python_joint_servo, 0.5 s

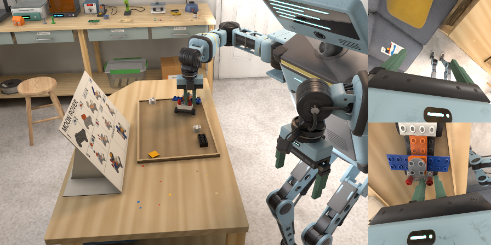R joints 112 90 -86 120 -91 87 -34, 381 -455 897, 0 1 -100, -90 44 0, 22. L joints -16 134 56 99 120 -88 43, 497 283 1080, 0 0 -100, 0 -100 0, 110. Torso joints 388. Camera 1013 703 1628, -39 -75 -54, -88 47 -2
right.servo_j([1.951, 1.565, -1.500, 2.093, -1.591, 1.526, -0.586])
right.gripper.move(0.022)
left.servo_j([-0.281, 2.341, 0.980, 1.723, 2.091, -1.530, 0.750])
left.gripper.move(0.110)
torso.move(0.388)

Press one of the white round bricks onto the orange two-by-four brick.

right.servo_j([2.048, 1.399, -1.503, 2.150, -1.545, 1.613, -0.289])
right.gripper.move(0.041)
left.servo_j([-0.281, 2.341, 0.980, 1.724, 2.091, -1.529, 0.750])
